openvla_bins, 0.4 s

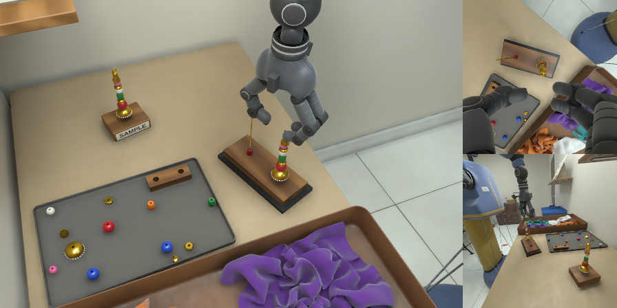R 91 -51 861, -2 67 74, 81 45 -38, 38, tips 0 -31 159, 15 30 160, -15 29 160. Base. Camera 820, 1 -66 -75

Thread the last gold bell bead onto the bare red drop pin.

65 169 119 129 116 112 63 128 128 128 128 128 128 128 128 128 128 128 128
